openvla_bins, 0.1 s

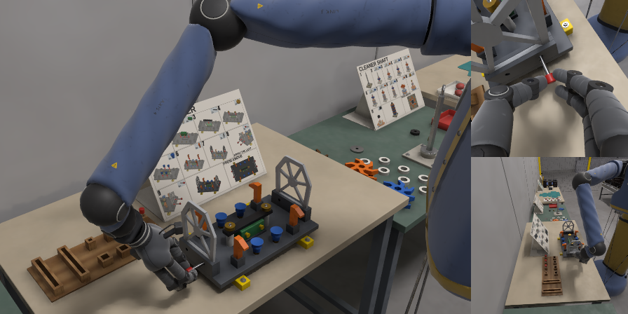R -123 273 1226, 46 56 69, 23 68 -70, 9, tips 0 -14 176, 15 14 178, -15 21 179. Base. Camera 919, 1 -86 -50

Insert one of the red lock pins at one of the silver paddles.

130 128 129 128 128 128 0 128 128 128 128 128 128 128 128 128 128 128 128
